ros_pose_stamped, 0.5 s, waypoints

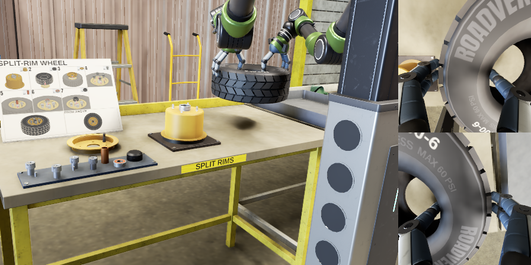R 659 -404 234, 22 -2 -98, -9 -100 0, 86, tips 0 -50 145, 12 53 146, -12 53 147. L 679 -170 235, 23 -2 -97, -9 -100 0, 86, tips 0 51 145, 12 -52 147, -12 -52 147. Base. Camera -568 777 436, 80 -53 -29, -54 -84 5
right_pose: {position: {x: 0.6586, y: -0.4036, z: 0.2341}, orientation: {x: 0.993, y: -0.045, z: 0.111, w: 0.005}}
right_gripper: {position: 0.0860}
right_thumb: {thumb_x: 0.0000, thumb_y: -0.0500, thumb_z: 0.1452}
right_index: {index_x: 0.0115, index_y: 0.0527, index_z: 0.1465}
right_middle: {middle_x: -0.0115, middle_y: 0.0535, middle_z: 0.1466}
left_pose: {position: {x: 0.6785, y: -0.1701, z: 0.2350}, orientation: {x: 0.993, y: -0.044, z: 0.114, w: 0.005}}
left_gripper: {position: 0.0860}
left_thumb: {thumb_x: 0.0000, thumb_y: 0.0513, thumb_z: 0.1453}
left_index: {index_x: 0.0115, index_y: -0.0517, index_z: 0.1467}
left_middle: {middle_x: -0.0115, middle_y: -0.0518, middle_z: 0.1465}
base: {forward: 0.0000, left: 0.0000, turn_left: 0.000}

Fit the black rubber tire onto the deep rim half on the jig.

right_pose: {position: {x: 0.6369, y: -0.2001, z: 0.2632}, orientation: {x: 0.993, y: 0.029, z: 0.111, w: -0.003}}
right_gripper: {position: 0.0710}
right_thumb: {thumb_x: 0.0000, thumb_y: -0.0250, thumb_z: 0.1426}
right_index: {index_x: 0.0115, index_y: 0.0316, index_z: 0.1456}
right_middle: {middle_x: -0.0115, middle_y: 0.0324, middle_z: 0.1465}
left_pose: {position: {x: 0.6219, y: 0.0335, z: 0.2644}, orientation: {x: 0.993, y: 0.029, z: 0.111, w: -0.002}}
left_gripper: {position: 0.0713}
left_thumb: {thumb_x: 0.0000, thumb_y: 0.0269, thumb_z: 0.1431}
left_index: {index_x: 0.0115, index_y: -0.0307, index_z: 0.1458}
left_middle: {middle_x: -0.0115, middle_y: -0.0309, middle_z: 0.1456}
base: {forward: 0.0000, left: 0.0001, turn_left: 0.000}
